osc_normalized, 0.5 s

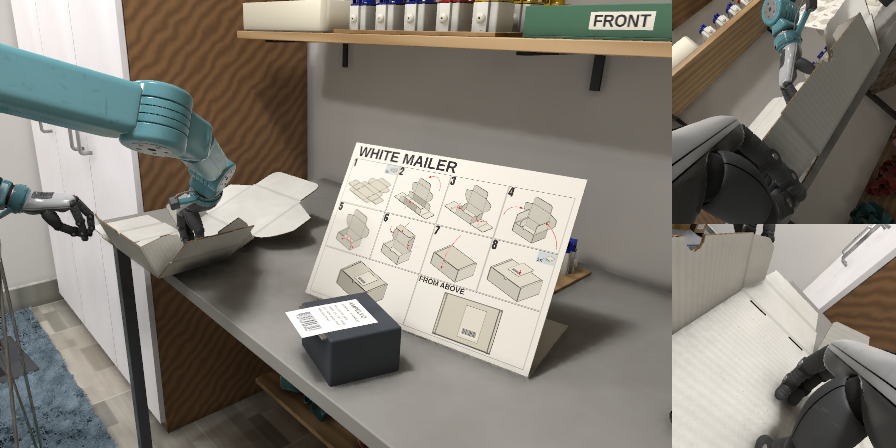R 508 -29 817, 5 1 -100, 5 100 1, 41, tips 15 23 123, 21 76 125, 4 82 125. L 336 164 824, 49 -11 -86, -76 42 -49, 0, tips 11 -45 120, 22 -45 123, 3 -51 126. Base. Camera 27 -1091 1269, 60 73 -33, 77 -63 2

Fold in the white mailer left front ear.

[0.000, 0.000, 0.000, 0.000, 0.000, 0.000, -0.19, -0.001, -0.015, 0.001, 0.000, 0.007, 0.002, 0.000, 0.004, 0.006, 0.371, -0.087, 0.131, -0.017, 0.048, -0.398, 0.99, -0.016, 0.075, 0.040, 0.012, -0.053, 0.032, 0.001, -0.028, 0.017, 0.000, 0.000, 0.000]
